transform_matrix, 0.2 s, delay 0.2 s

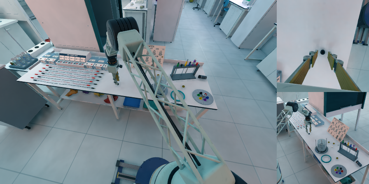R 818 608 58, 0 0 -100, -100 -2 0, 48. Base. Camera 55 224 865, 62 11 -78, 18 -98 0
matrix: 0.018 -1.000 -0.002 0.818 -1.000 -0.018 0.002 0.608 -0.002 0.002 -1.000 0.058; gripper: 0.048
base: 0.000 0.000 0.000

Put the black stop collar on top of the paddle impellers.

matrix: 0.019 -1.000 -0.001 0.818 -1.000 -0.019 0.003 0.608 -0.003 0.001 -1.000 0.040
